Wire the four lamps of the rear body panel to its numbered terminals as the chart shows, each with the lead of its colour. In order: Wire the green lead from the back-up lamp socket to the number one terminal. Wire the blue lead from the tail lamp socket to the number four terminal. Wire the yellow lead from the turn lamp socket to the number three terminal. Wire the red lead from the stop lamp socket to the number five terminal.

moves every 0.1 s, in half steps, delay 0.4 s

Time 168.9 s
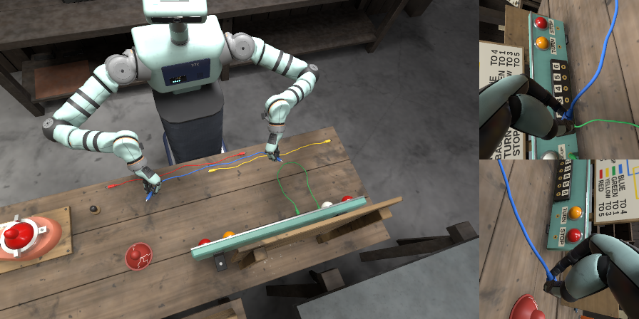C565 R438737324481587454592500461002t512528604i514548606m506537555e356714373 L553737364544586476549500587001t512470605i513450605m505463555e587715452

hold
hold
B500501500
B501507500
B504518500
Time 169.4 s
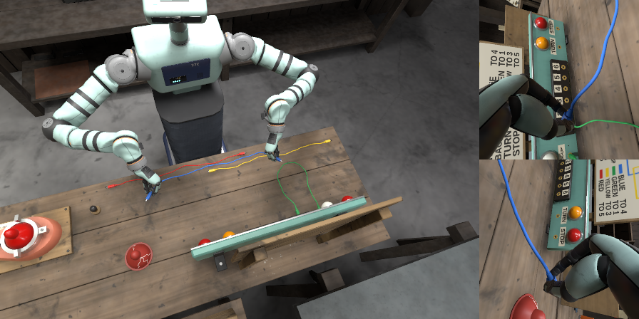C565 R437737324481587454592500461002t512528604i514548606m506537555e356714373 L553737364544586476548500587001t512470605i513450605m505463555e587715452

B507529500
L513502504500500503500 B509540500
B510549500
B512556500
B513561500
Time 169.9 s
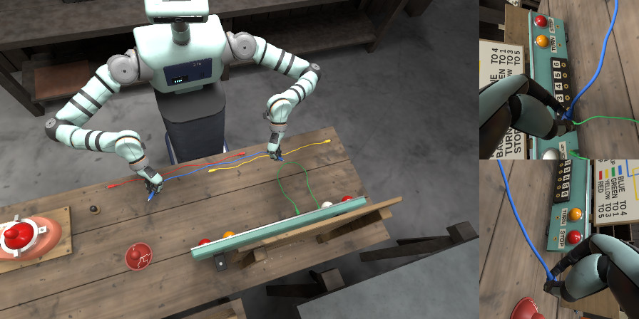C565 R446737325481587454592500461002t512528604i514548606m506537555e363714374 L561737365545586476548499587001t512470605i513450605m505463555e595715453

Lt500494498m500500501 B513563500
B513562500
B513559501
B512554501
B510547500
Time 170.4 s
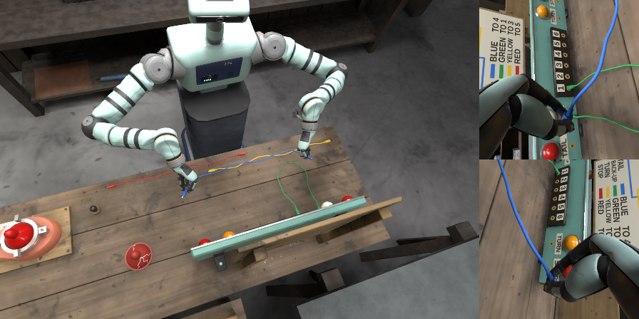C565 R476737329481587454592500461002t512528604i514548606m506537555e394714378 L591737369544587476548500587001t512470605i513450605m505463555e626715457

B508538500
B505527500
B503515500
hold
hold
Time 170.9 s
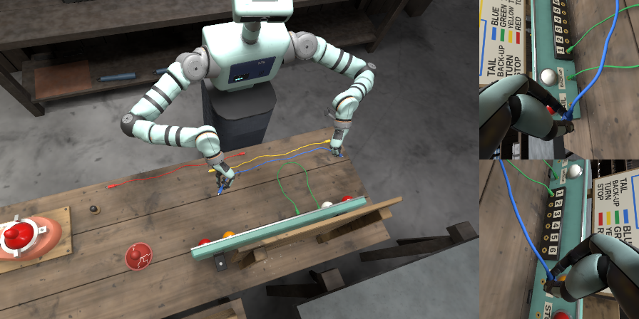C565 R505737333480587454592500461002t512528604i514548606m506537555e422714381 L621737372543587476548500587001t511471605i513450605m505463556e654715460

hold
hold
hold
hold
hold
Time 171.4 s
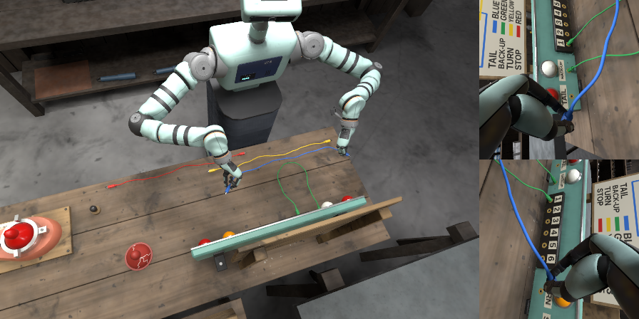C565 R507737333481587454592500461002t512528604i514548606m506537555e426714382 L623737372544587476548500587001t511471605i513450605m505463556e658715461

hold
R517502497500492500500 L496502487500508500500
R539508488500484500500 L494508475500516500500
R559516482499476499500 L495516462499524501500
R570522479500470497500t500507499i501493498 L494522452499530501500
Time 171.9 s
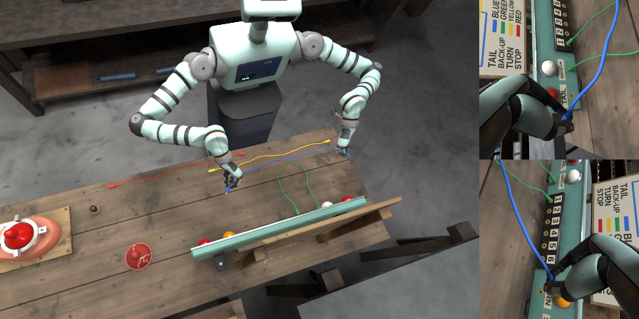C565 R508737333481587454592500461002t512528604i514548606m506537555e426714382 L624737373544587476548500587001t511471605i513450605m505463556e658715461

R575528478500468497500t500508498i501491497 L492528448499532501500t501493498i501507498
R573532476499466496500t500509498i501490497m500500499 L492532448496534501500t501492498i501508497
R569534478499466496500t502511497i502489496m500500498 L492534451496536501500t501490498i501510497m500500499
R563536478497466497500t502512497i502488496 L492536453497536500500t501489497i502511496m500500498
R558538478497464497500t502513496i502488495 L495538456499534501500t502488496i502511496
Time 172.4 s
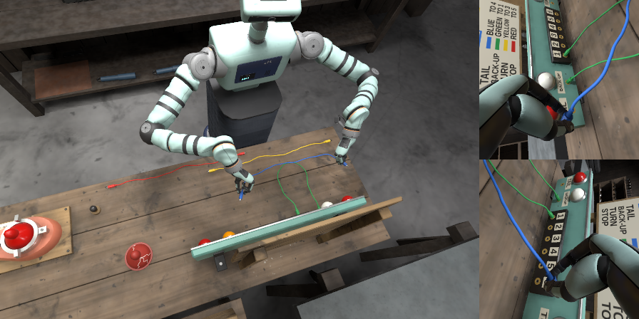C565 R524743327492587451599500483002t511528605i514548606m506537555e438721376 L622743361536587467567500574001t511471605i513450605m505463556e654721454

R549538478500466497500 L498536459499534501500t502487495i502513495m500499498
R538534478500468497500m500500499 L499532466497532500500
R527530481499472496500t503513496 L502530475497528500500t502487496
R515524487497480497500 L504524482497520500500
R508518491499488499500 L501516487497512500500
